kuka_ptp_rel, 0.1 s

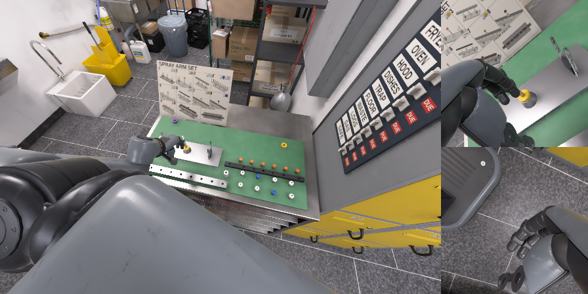R joints -38 12 -8 78 11 -55 -5, 13 -337 701, -78 0 -63, 63 1 -78, 32, tips 17 23 124, 26 71 125, 6 71 124, -15 71 121. L joints -59 81 -4 136 -10 -41 93, 310 373 1028, 0 2 -100, -96 -28 0, 58, tips 17 -10 124, 27 -84 125, 6 -85 125, -13 -40 67. Torso joints 876. Base. Head 31 57. Camera 108 35 1617, 47 27 -84, 51 -86 0

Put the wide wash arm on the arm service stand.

R: PTP_REL {A1 -0.24, A2 0.02, A3 0.02, A4 0.35, A5 -0.01, A6 -0.08, A7 -0.02}
R: GRIP(31.1)
L: PTP_REL {A1 2.10, A2 -2.30, A3 -4.74, A4 -1.76, A5 -4.32, A6 0.00, A7 1.39}
L: GRIP(52.6)
L: SET_thumb({thumb_x -0.1, thumb_y 1.4, thumb_z 0.0})
L: SET_index({index_x -0.3, index_y 3.6, index_z 0.0})
L: SET_middle({middle_x 0.0, middle_y 5.0, middle_z 0.0})
SET_torso({t1 -1.0})
